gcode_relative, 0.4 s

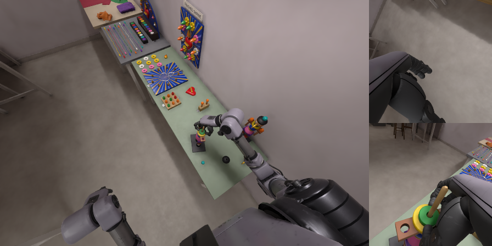R 385 -237 247, -16 26 -95, 91 42 -3, 18, tips 15 23 108, 23 69 110, 5 44 68, -12 42 60, -27 39 54. L 276 328 274, -34 28 -90, -93 1 36, 96, tips 15 12 123, 26 -105 124, 5 -106 125, -16 -106 122, -40 -102 103. Base. Head -28 66. Camera 213 -28 935, 36 -19 -91, -47 -88 0

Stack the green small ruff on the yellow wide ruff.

T1 G91 G1 X2.4 Y-4.1 Z3.9 A0.0 B0.0 C0.0 S22.4
T1 M100 (thumb) 0.0 -3.4 0.1
T1 M100 (index) 0.1 3.3 0.3
T1 M100 (middle) 0.0 0.0 -1.5
T1 M100 (ring) 0.1 1.1 -0.6
